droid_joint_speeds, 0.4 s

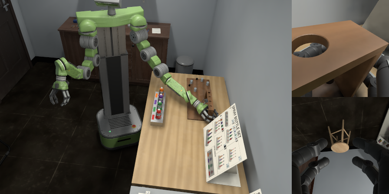R joints 32 -2 76 66 55 -141 -36, 521 -469 202, 43 -26 -87, 52 85 0, 40, tips 18 -28 146, 18 28 147, -18 28 146, -18 -28 146. L joints 25 44 4 32 -37 -8 138, 802 558 38, 84 48 -26, 52 -85 10, 21, tips 19 18 147, 18 -18 146, -18 -19 147, -18 18 147. Torso joints 657. Base. Camera 1798 -293 1254, -72 24 -65, 30 95 2

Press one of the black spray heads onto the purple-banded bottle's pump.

[0.00, 0.00, 0.00, 0.00, 0.00, 0.00, 0.00, 0.68, 0.000, 0.000, 0.000, 0.000, 0.000, 0.000, 0.000, 0.000, 0.000, 0.000, 0.000, 0.000, 0.01, -0.33, 0.54, -0.19, 0.32, 0.01, -0.29, 0.80, 0.000, 0.007, 0.000, 0.000, -0.005, 0.001, 0.000, -0.006, 0.002, 0.000, 0.004, 0.000, 0.000, 0.000, 0.000, 0.000]
